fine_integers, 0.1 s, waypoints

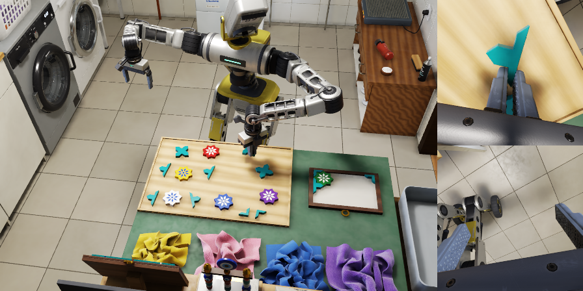R 280 -380 194, 0 0 -100, 0 -100 0, 110. L 360 194 63, 0 0 -100, -83 56 0, 9. Base. Camera 1533 637 1413, -62 -31 -72, -42 91 -3
28011,-38029,19352,-31411,18,11,11000,36044,19355,6293,-14759,27714,-27,883,0,0,0

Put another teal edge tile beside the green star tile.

28032,-38014,19424,-31416,20,8,11000,35251,23257,7393,-16188,26903,-26,8,-55,-8,3
